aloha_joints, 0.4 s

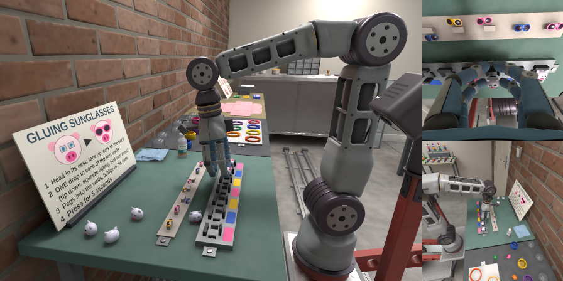R joints -9 -7 114 2 83 99, 604 56 45, -18 0 -98, 0 -100 0, 6, tips 18 -12 144, 18 10 144, -18 19 147, -18 -19 146. Torso joints 60. Camera 522 652 332, 17 -93 -32, -98 -18 1
[-0.154, -0.123, 1.997, 0.030, 1.446, 1.721, 0.05, 0.018, -0.012, 0.144, 0.018, 0.010, 0.144, -0.018, 0.019, 0.147, -0.018, -0.019, 0.146, 0.060]

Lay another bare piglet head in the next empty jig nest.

[-0.155, -0.116, 2.001, 0.030, 1.444, 1.720, 0.05, 0.018, -0.012, 0.144, 0.018, 0.011, 0.143, -0.018, 0.009, 0.144, -0.018, -0.010, 0.143, 0.060]
